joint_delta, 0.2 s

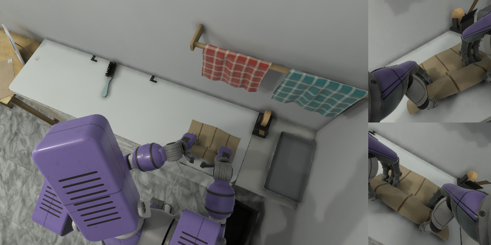R joints 12 13 -8 118 11 -74 17, 406 -158 818, -6 14 -99, 100 -1 -6, 39, tips 16 11 125, 21 66 125, 4 64 126, -13 61 122. L joints 37 16 -54 107 0 -80 60, 410 -24 818, -6 -14 -99, -100 1 6, 41, tips 14 -16 124, 22 -71 126, 4 -74 126, -13 -65 122. Torso joints 485. Base. Camera 144 -190 1965, 30 21 -93, 39 -92 -8

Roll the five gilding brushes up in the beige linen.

R519501500499514443504482t499511499i500497499m500495498r501498499 L507492511498540467487483t501489498i499506499m500505499r500500500 B500500500
